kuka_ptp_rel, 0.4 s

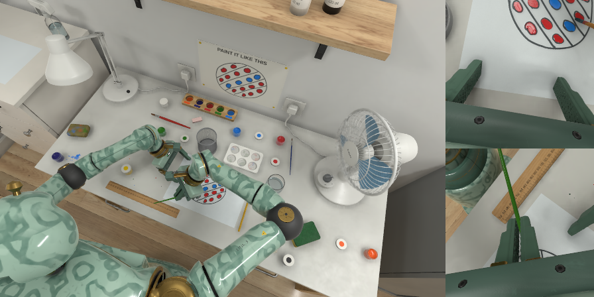R joints 107 49 -103 116 -84 77 -95, 412 -119 818, -35 43 -84, 77 64 1, 5. L joints 70 5 -56 79 100 -99 -14, 535 -87 766, -11 -54 -84, -98 20 0, 96. Torso joints 178. Base. Camera 192 -323 1700, 45 9 -89, 22 -98 1

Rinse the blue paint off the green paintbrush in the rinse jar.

R: PTP_REL {A1 1.68, A2 17.52, A3 5.26, A4 2.08, A5 7.86, A6 -1.48, A7 7.32}
R: GRIP(0.4)
L: PTP_REL {A1 -0.09, A2 0.03, A3 0.03, A4 -0.07, A5 0.02, A6 0.04, A7 -0.13}
L: GRIP(96.0)
SET_torso({t1 1.2})
